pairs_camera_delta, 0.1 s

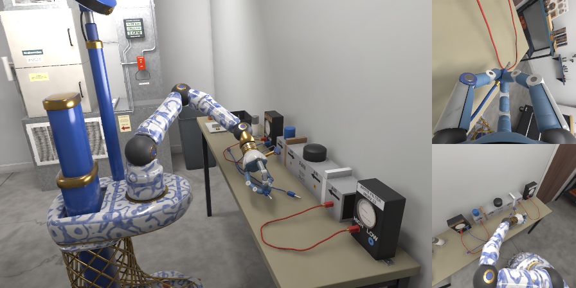R 165 152 1043, 25 79 -56, -78 -18 -59, 6, tips 0 -15 146, 5 3 141, -11 7 146. Base. Camera 610, -5 -93 -36

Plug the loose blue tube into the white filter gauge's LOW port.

position x=+18 y=+15 z=-52 rotation rx=-1.0 ry=-11.5 rz=-4.8 grip=-6 thumb thumb_x=+0 thumb_y=+15 thumb_z=-8 index index_x=-7 index_y=-4 index_z=-4 middle middle_x=+15 middle_y=-16 middle_z=-12 | base forward=+0 left=+0 turn_left=+0.0
